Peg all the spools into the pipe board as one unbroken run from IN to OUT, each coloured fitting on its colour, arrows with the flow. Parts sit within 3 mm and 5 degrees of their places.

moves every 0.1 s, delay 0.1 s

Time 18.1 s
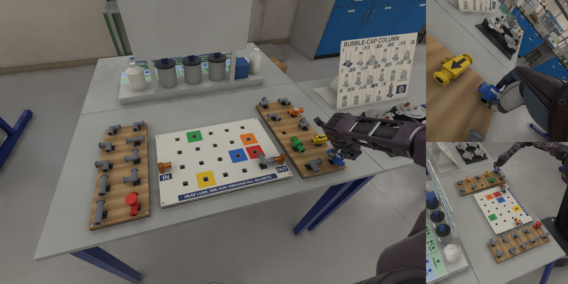C547 R610633358500600500597500525013t513521605i513555606m505537562r492534555l482533550e600555293 E485547

R500496499t501505498i501495498m500500498r500500498l500500498
R500491499t501508498i501494498m500500497
R499483499r500500497
R499478499500499500500t500507499m500500497l501500498
R499478499500494500500
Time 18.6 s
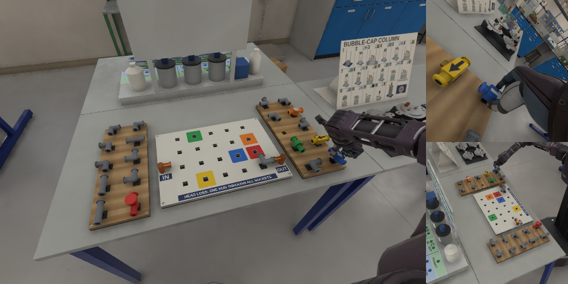C547 R610629358500600500597500525011t513522604i513554605m505537560r492534553l482533548e601554292 E485547

R498480500500488500500
R495481500500483499500i501493499r500501499l500501499
R492480500500481499500
R487482500500481500500
R483485501500480501500
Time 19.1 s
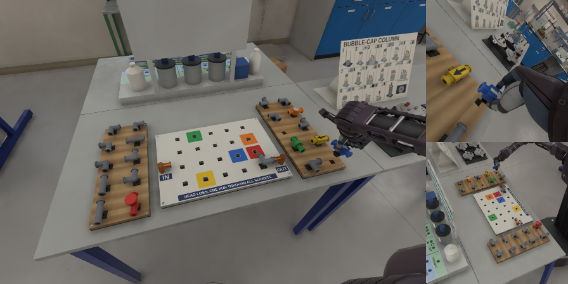C547 R609619358501600500589499545011t513522605i513554606m506537558r492534551l482534546e606552285 E485547

R480490501500480500500
R478493502501480500500
R477497502500481500500
R477499501500481500500
R476500501500480500500
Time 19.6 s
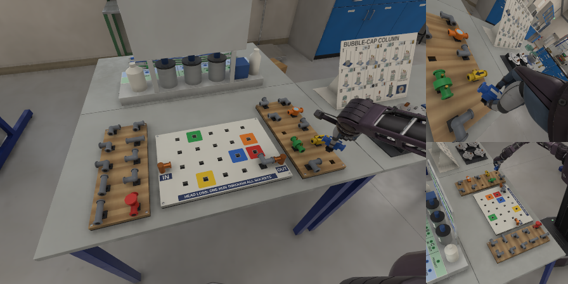C547 R599614359500600500568500573011t513522605i513554606m506537558r492534551l482534546e608552280 E485547

R476499501500480500500
R477499502500480500500
R477499502500480501500
R476500502500480501500
R476500501500481500500
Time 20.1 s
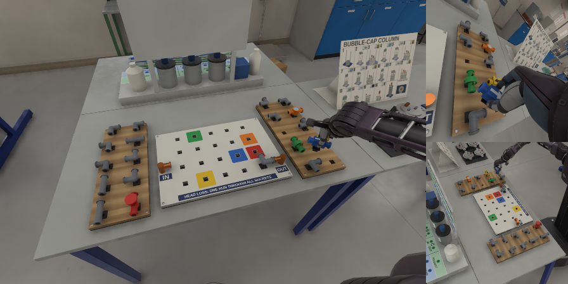C547 R587615360500600500539500592011t513522605i513554606m506537558r492534551l482534546e609552280 E485547

R476499501500480500500
R477499502500480500500
R477499502500480500500t501506499
R477500501500481500500
R477499501500481501500
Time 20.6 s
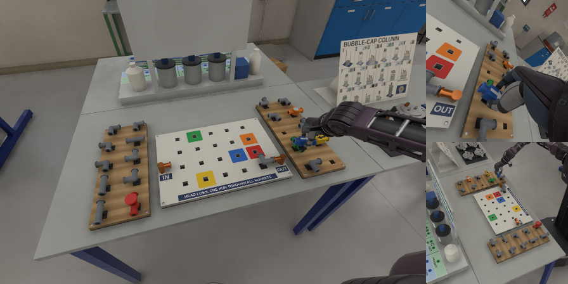C547 R575615361501600500501500600011t513521605i513554606m506537558r492534551l482534546e608552282 E485547

R476499502500480501500
R476499502500480500500
R477500502500481500500
R476499501500481500500
R477499501500480500500
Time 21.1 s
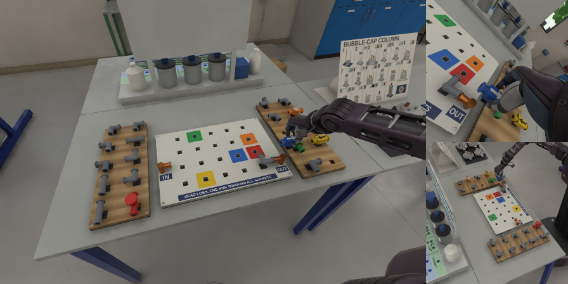C547 R564615362500600500470500595011t513521605i513554606m506537558r492534551l482534546e606552285 E485547

R477499501500480500500
R477500501500480500500
R476500501500480500500
R477500502500480500500
R477499502500481500500
